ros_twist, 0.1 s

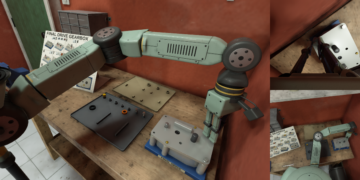R 774 -234 96, 2 -9 -100, -99 10 -3, 17. Base. Camera 410 -372 432, 40 74 -54, 89 -46 4

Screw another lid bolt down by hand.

twist: {linear: {x: 0.000, y: 0.000, z: 0.000}, angular: {x: 0.00, y: 0.00, z: 0.00}}
gripper: {position: 0.000}
cmd_vel: {linear: {x: 0.000, y: 0.000}, angular: {z: 0.00}}
